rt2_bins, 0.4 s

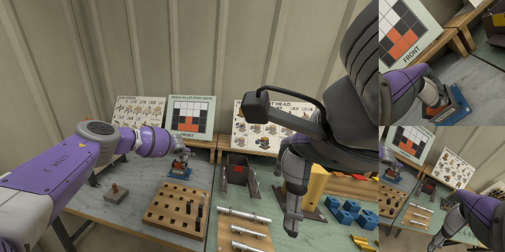R 408 -18 1103, 0 0 -100, 100 0 0, 96, tips 15 -12 123, 21 106 124, 4 106 125, -13 107 122. L 698 361 836, 6 11 -99, -98 -21 -8, 9, tips 14 -29 124, 15 -64 126, 6 -43 73, -10 -41 65. Base. Camera 187 45 1283, 82 46 -34, 49 -87 0

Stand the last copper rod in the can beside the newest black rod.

0 128 128 128 128 128 128 0 128 128 128 128 128 128 128 128 128 128 128 128 128 128 136 128 128 128 231 129 128 128 128 128 128 128 127 129 128 128 128 128 128 128
